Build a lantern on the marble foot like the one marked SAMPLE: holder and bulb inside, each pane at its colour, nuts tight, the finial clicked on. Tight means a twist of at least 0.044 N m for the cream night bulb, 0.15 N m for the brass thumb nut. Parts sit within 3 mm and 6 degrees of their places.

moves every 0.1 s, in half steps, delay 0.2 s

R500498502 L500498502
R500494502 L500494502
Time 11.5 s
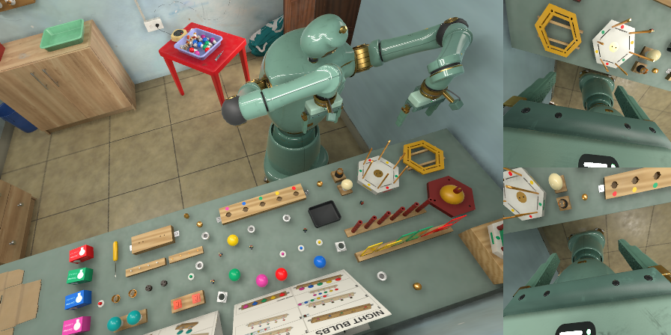C559 R540689400500600500405500468110e470650390 L624696403501600501405501468110e659655465

R499484504e499486506 L499484504e495482505
R497472504498500500500e498472512 L497472504498500500500e492466511
R497462505e497462516 L497458505e489454512
R499454506e498456518 L499450504e486450509
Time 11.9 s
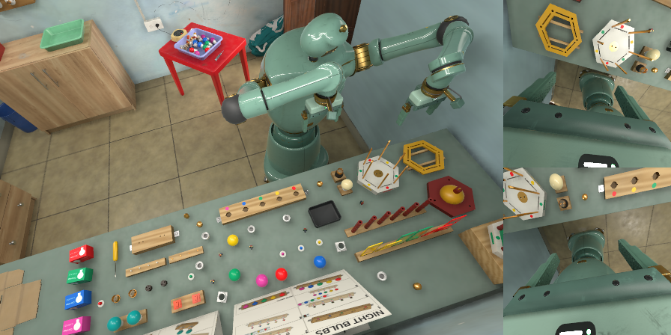C559 R540686401500600499405500468110e469646391 L624692403501600500405501468110e658651466

R500450502e498454518 L500450502e486450509
R500452500e498454518 L500454502e486452507
R500458500e499456516 L500458502e488456508
R500460502e497460516 L500458500e489458506
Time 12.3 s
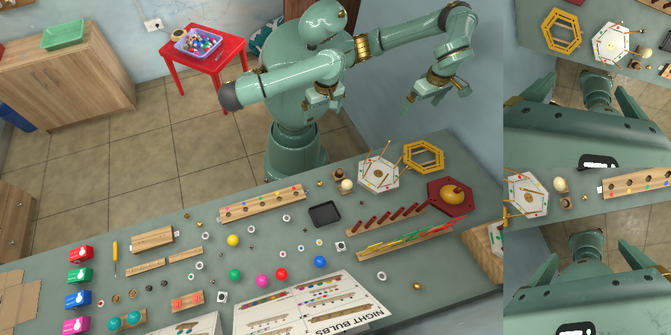C559 R540675401500600499405500468110e469636396 L624681404501600500405501468110e655640468

R498462502e497462514 L500462500e491460504
R498460500e497460514 L500462500e491458506
R500460500e499458514 L498460502e491458506
R500460500e499458514 L498460502e491460504
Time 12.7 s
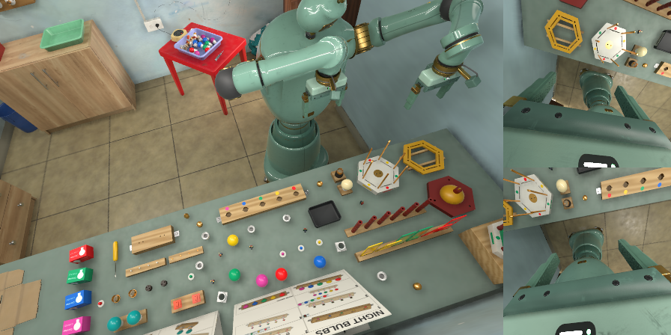C559 R540667401500600499405500468110e468629398 L624674404501600500405501468110e653633469

R500460500e500460512 L500460500e491460504
R500462500e500460512 L500462500e491460504
R500462500e500458512 L500462500e491460504
R500462500e500458512 L500460500e491460502
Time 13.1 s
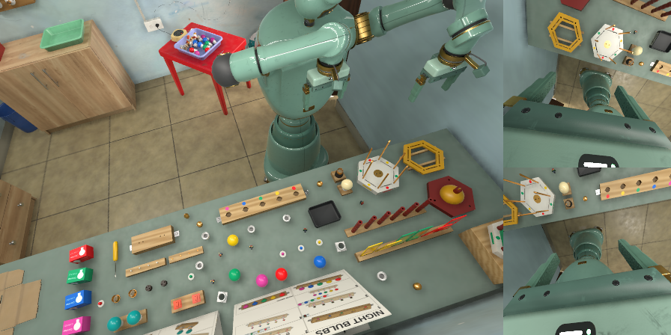C559 R540657401500600499405500468110e468618402 L624664404501600500405501468110e651621470

R500460500e500458512 L500460500e489458502
R500464500e500460510 L500464498500500500500e491462502
R500474498e499466506 L500476498e496468499
R500486498 L500488498
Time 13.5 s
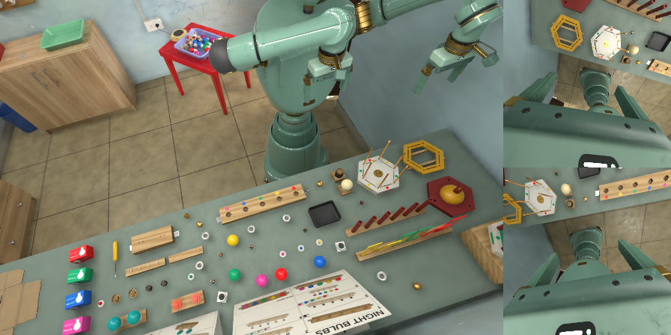C559 R540649401500600499405500468110e468609404 L624656404501600500405501468110e649612471

R500496498 L500496500500500500500
R498500498502500500500 L500500500
hold
hold
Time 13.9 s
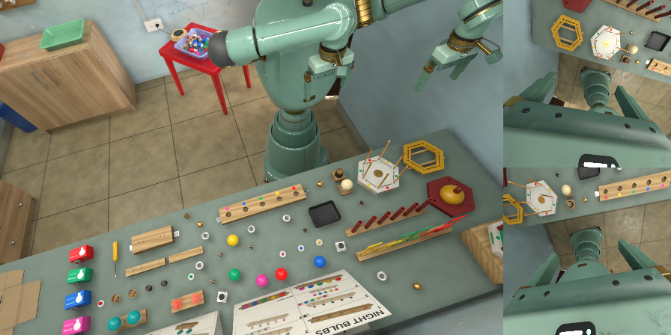C559 R540648400500600500405500468110e468607405 L624655403501600501405501468110e648610470

R499498504
B501500500
B504499498
B507497495
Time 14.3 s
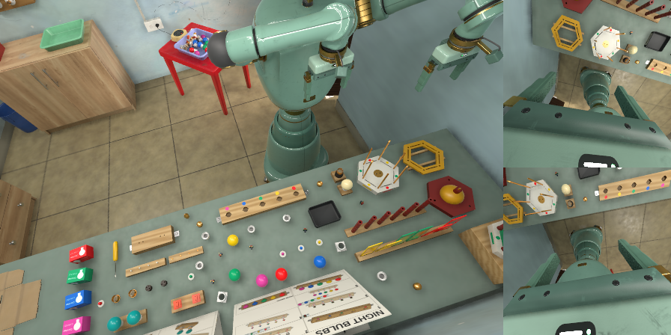C559 R540648400500600500405500468110e468606405 L624654403501600500405501468110e648610470

B511495494
B514494492
B517493490
B520493488
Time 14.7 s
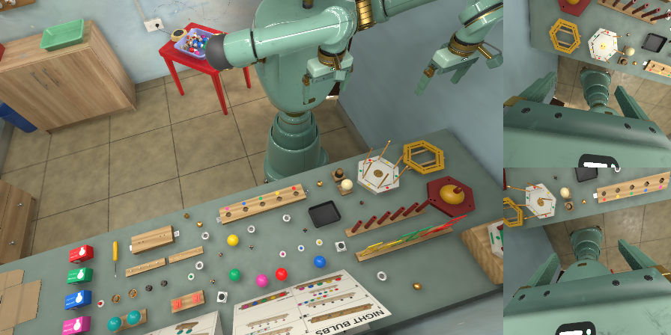C559 R538648395500600500405500470110e466606401 L622654397501600500405501470110e647610463

B522492487
B524491487
B524490486
B525490486
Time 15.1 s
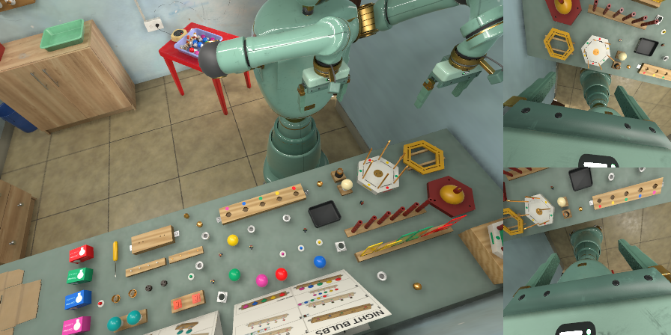C559 R533648385500600500403500474110e462606393 L618654383501600500403501474110e645610449

B524491487
B523491487
B521492488
B518493489
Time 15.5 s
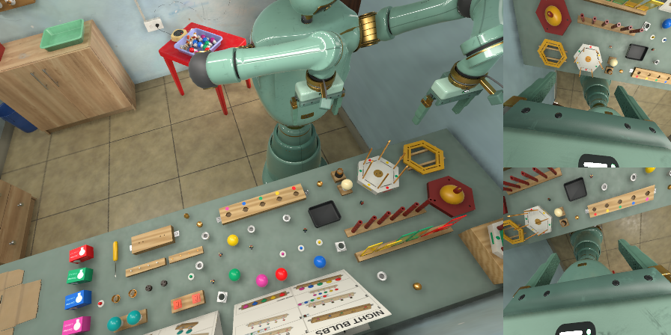C559 R527648373500600500402500478110e457606385 L612654368501600500402501478110e642610432

B515494491
B512495493
B509497495
B505498497
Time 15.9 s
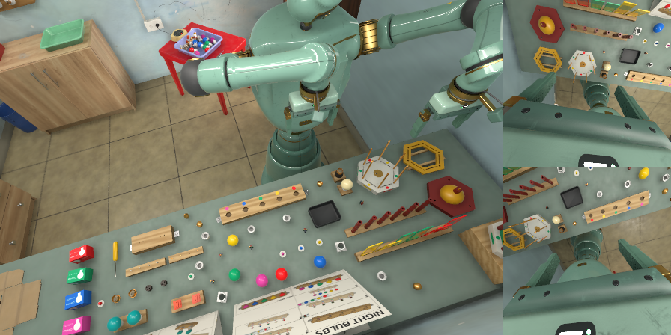C559 R523648366500600500402500481110e453606379 L607654358501600500402501481110e640610422

hold
hold
hold
hold
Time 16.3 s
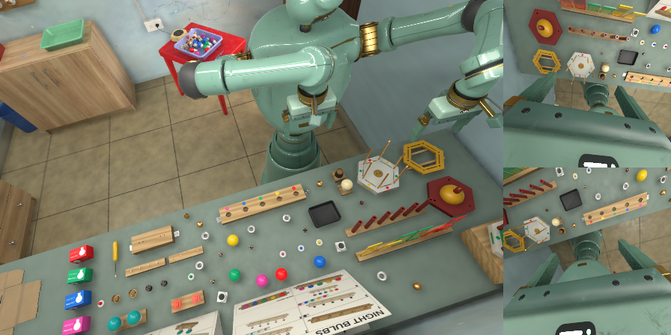C559 R522648365500600500402500481110e452606378 L606654356501600500402501481110e639610420

hold
hold
hold
R462524506 L479538514500500500460
R423548508 L457580528500502500460
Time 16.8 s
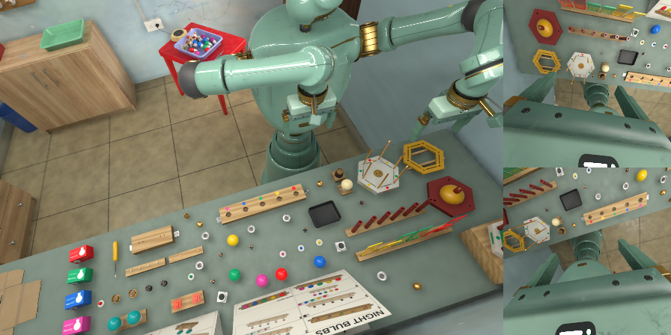C559 R522648365500600500402500481110e452606378 L607654356501600500402501481110e639610420

R406556509 L448594532500504500460
R408554509 L450590533500502500476
R412556512 L452592533500502500500
R414554513 L454590533
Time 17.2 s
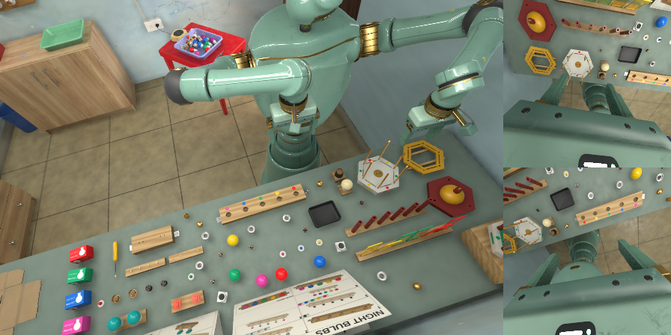C559 R506658366500600499402500481110e433615381 L598671362501600500401501483053e642617418

R410554510 L452590533500502502500
R410556510 L450590533500502502500
R410556510 L451592531500502502500
R410554510 L453592531500504500500
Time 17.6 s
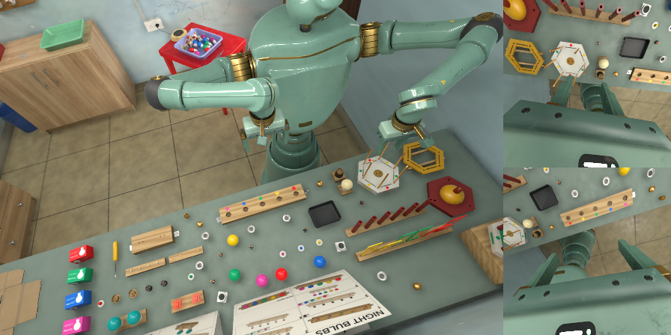C559 R487670367500600499402500481110e415626390 L587692369501600500401501484050e642625412

R410556512 L452592533
R416552511 L450592533500502502500
R450530506 L452592533500502502500
R483510503 L455592531
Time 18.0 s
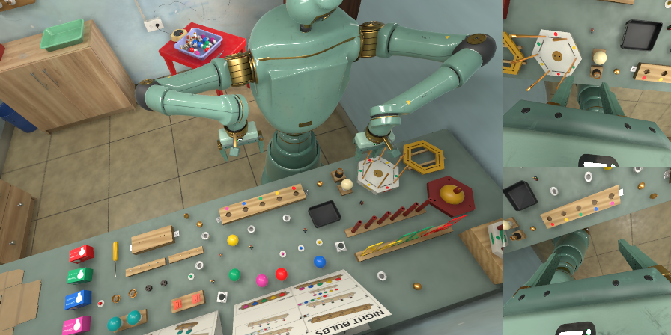C559 R467683369500600499402500482110e401638403 L576713376501600500401501487050e636634403

L462588525500502502500
R500498500502500500500 L474580517
L486572509
L495558503498500500500
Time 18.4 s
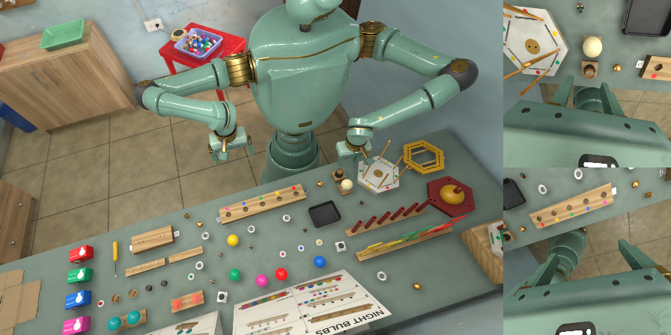C559 R463685369500600500402500481110e400640405 L567733382500600501401500488050e629647396

L500534500
hold
hold
hold
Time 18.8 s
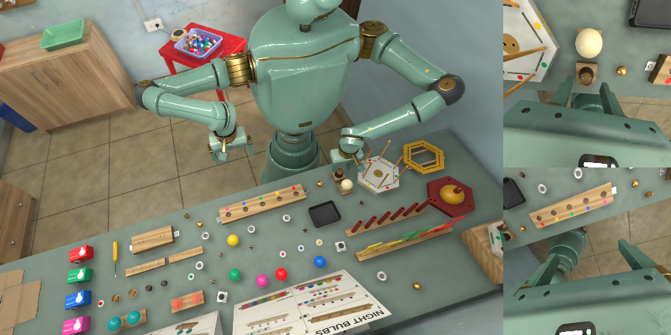C559 R463685369500600500402500481110e400639405 L565743382501600500401501489050e627653395

hold
L501520504
L501542506
L502548502
L502544500500502500500
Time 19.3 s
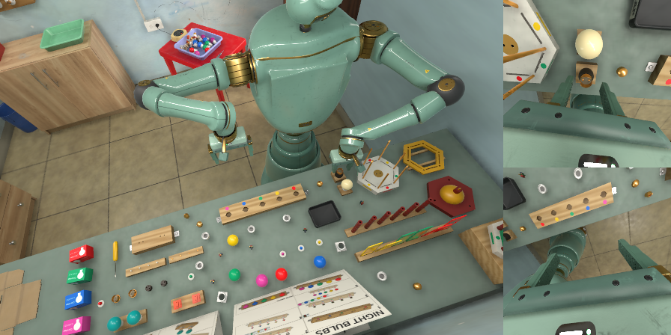C559 R463685369500600500402500481110e400639405 L566746383501600500401501489050e627656395

L500528502
L500508502
hold
hold
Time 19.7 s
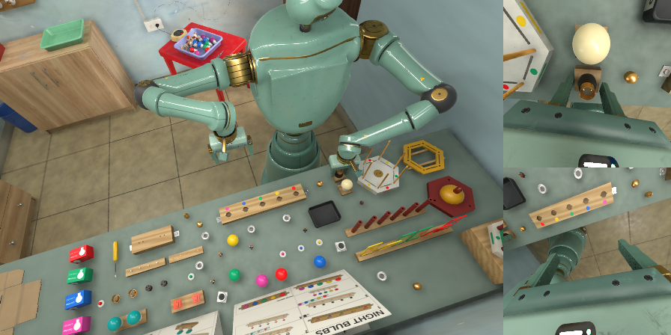C559 R463685369500600500402500481110e400639405 L566754383501600500401501489050e626661394

L500500500500500500460
L500500500500500500460
L500500502500500500465
hold
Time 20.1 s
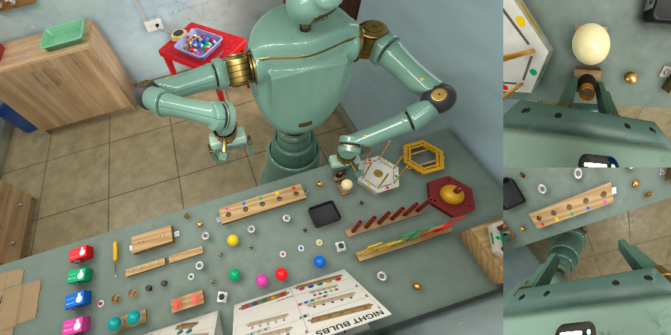C559 R463685369500600500402500481110e400639405 L566754383501600500401501489032e626661395

L500494500
L500466500
L500438502
L499426504
L502424502
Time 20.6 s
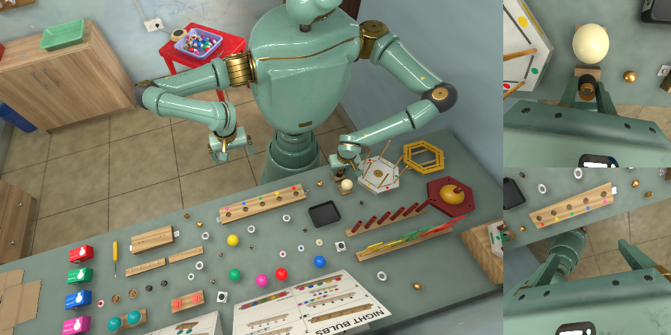C559 R463685369500600500402500481110e400639405 L566751383501600500401501489032e626658395

L510418500
L520412500
L537410500
L551408498
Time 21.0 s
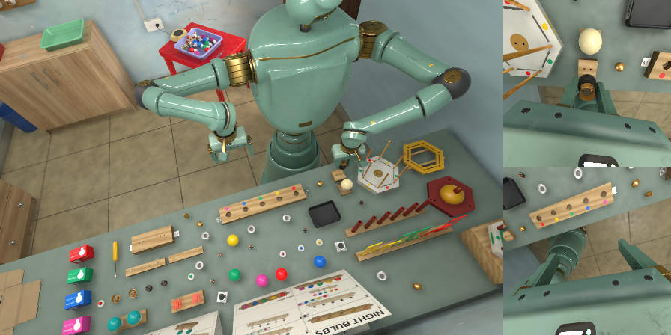C559 R463685369500600500402500481110e400639405 L567731383500600500401500489032e631642398

L560410498
L568418496
L585446495500502498500
L601476495
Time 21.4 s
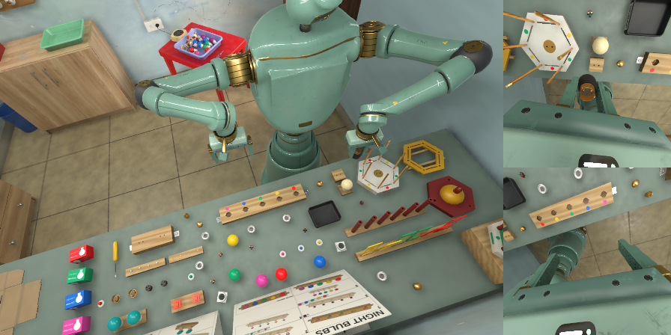C559 R463685369500600500402500481110e400639405 L577714383500600500401500489032e640633407

L608498494
L600514492
L564544495
L531574498
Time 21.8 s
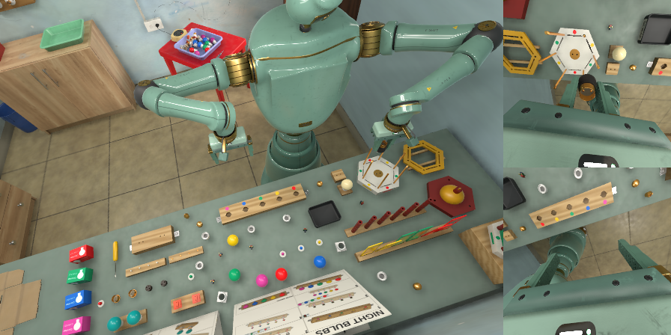C559 R463685369500600500402500481110e400640405 L600707382500600500400500490032e656634427

L511586498
R500500500 L502588498
L500590500
L500590500
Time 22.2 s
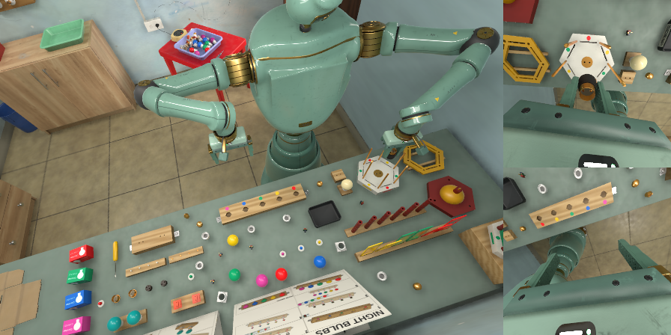C559 R463685369500600500402500481110e400639405 L606723381501600501401501490032e656644425

L500588500
L500582500
L500552500
hold
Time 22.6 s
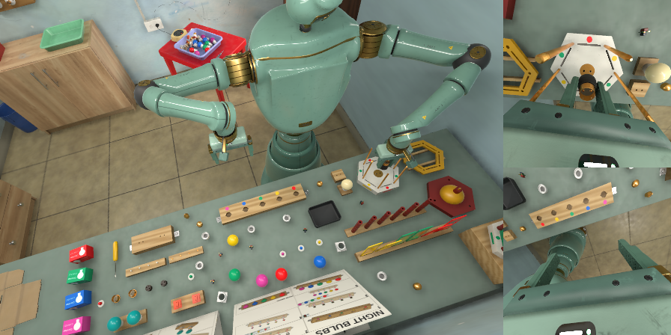C559 R463685369500600500402500481110e400639405 L606740381501600501400501490032e655651422

hold
hold
L500504502
L499508504
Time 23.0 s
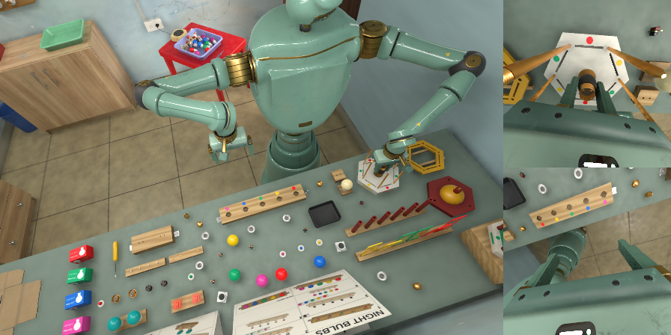C559 R463685369500600500402500481110e400639405 L606747381501600500400501490032e654655421

L499512504
L500514502
hold
L502502500
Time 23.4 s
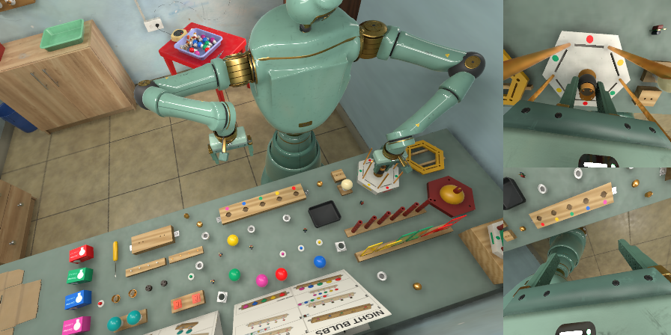C559 R463685369500600500402500481110e400639405 L606748382501600500400501490032e654656421

hold
hold
L500502500
L500504500
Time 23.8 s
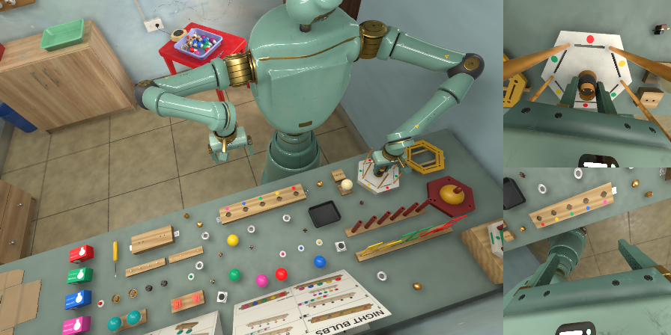C559 R463685369500600500402500481110e400639405 L606750382501600500400501490032e654657421

L500508500
L500512500
L500512500
L500512502
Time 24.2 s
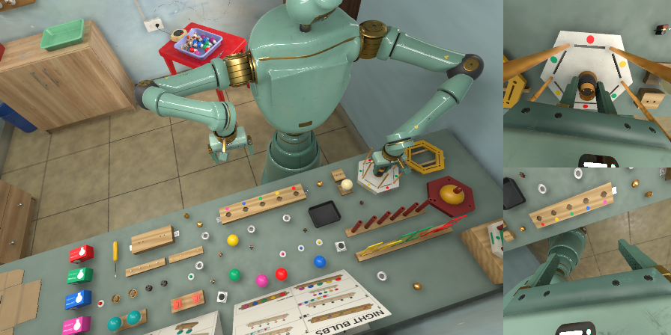C559 R463685369500600500402500481110e400639405 L606751382501600500400501490032e654658420

hold
hold
L500502500500500500530
hold
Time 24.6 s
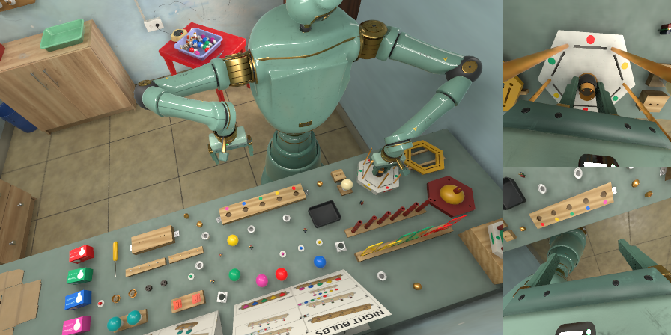C559 R463685369500600500402500481110e400639405 L606753382501600500400501490032e653659420

hold
hold
L500492502
L500456502
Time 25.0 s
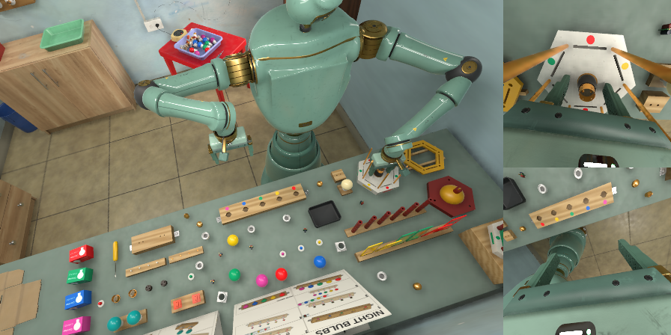C559 R463685369500600500402500481110e400639405 L606753382501600500400501490062e653659420

L500418500
L500400502
L499398504
L502400502
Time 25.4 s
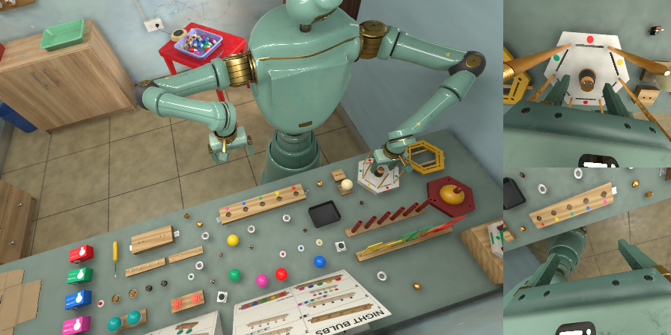C559 R463685369500600500402500481110e400639405 L606744381501600500400501490062e655654422

L498402500
L482408496e492444498
L461422490
L434456476
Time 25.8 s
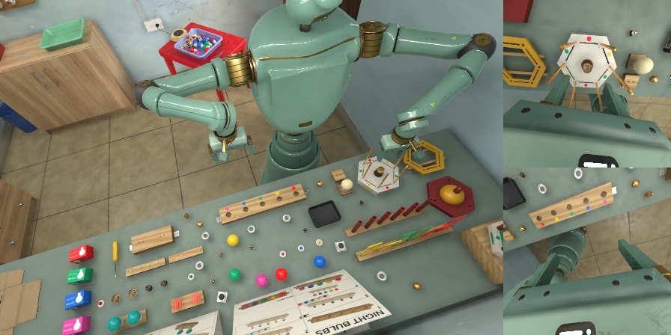C559 R463685369500600500402500481110e400639405 L606720381500600500401500490062e657640427

L409488467
L400504463
L401512463500498500500
L416536470
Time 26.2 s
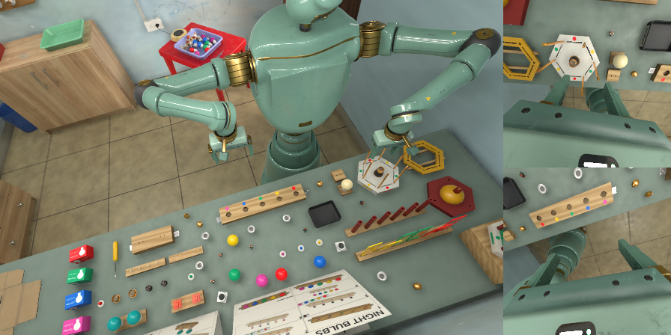C559 R463685369500600500402500481110e400639405 L593712376501600500401501490062e649635416

L434564476
L455584482
L472592488
L485584495
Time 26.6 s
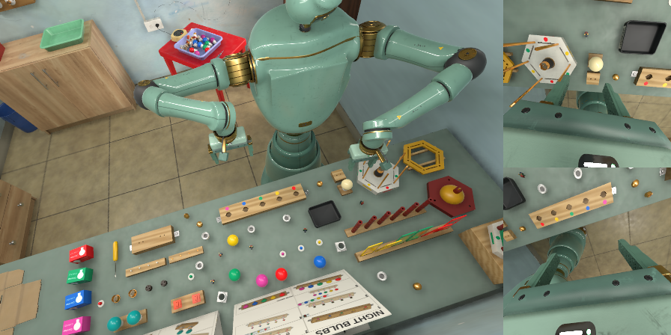C559 R463685369500600500402500481110e400639405 L573722368502600501401502489062e631641398

L492568498
L498538500
L502512500
hold
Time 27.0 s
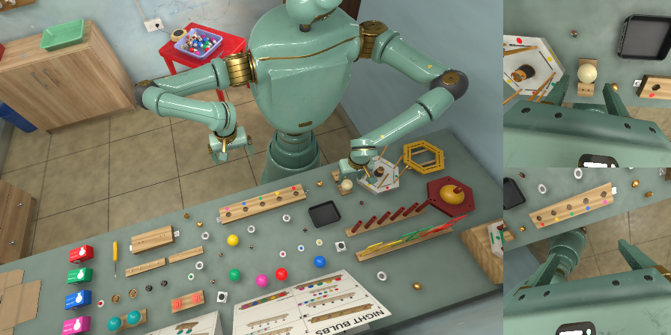C559 R463685369500600500402500481110e400639405 L570739367502600501401502489062e627651395

hold
L500520502
L500540502
L500548502
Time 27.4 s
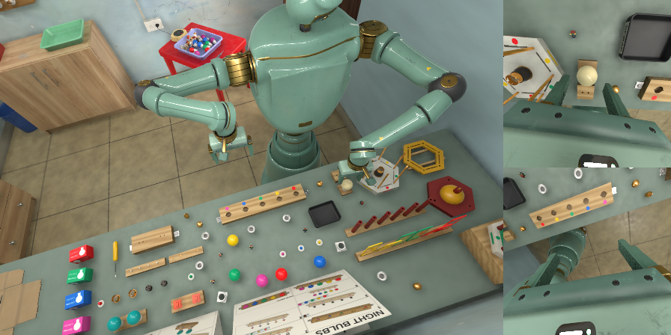C559 R463685369500600500402500481110e400639405 L570740367501600500401501489062e627652395

L500544502
L500526502
hold
hold
